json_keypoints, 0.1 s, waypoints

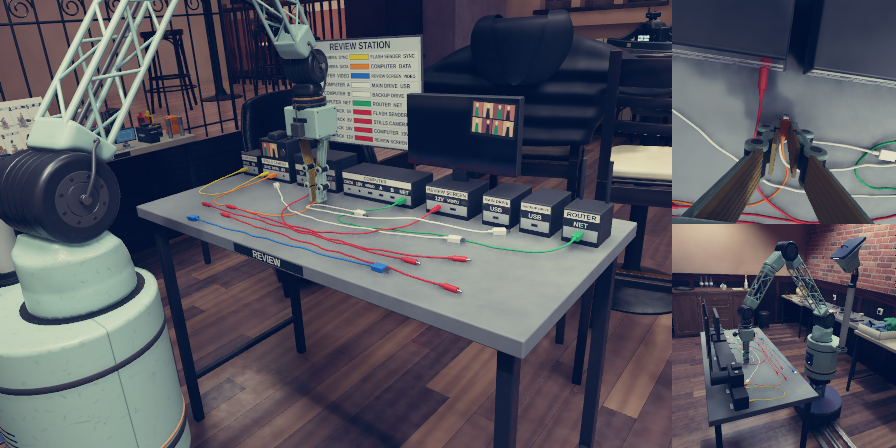R 724 122 29, 0 0 -100, -1 -100 0, 13. Base. Camera -251 -874 466, 67 65 -36, 67 -74 -8
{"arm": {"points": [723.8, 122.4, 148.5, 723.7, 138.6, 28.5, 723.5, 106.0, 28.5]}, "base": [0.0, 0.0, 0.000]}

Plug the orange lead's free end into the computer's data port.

{"arm": {"points": [723.7, 122.7, 148.6, 724.5, 148.7, 28.5, 723.8, 95.7, 28.7]}, "base": [-0.1, 0.3, 0.000]}
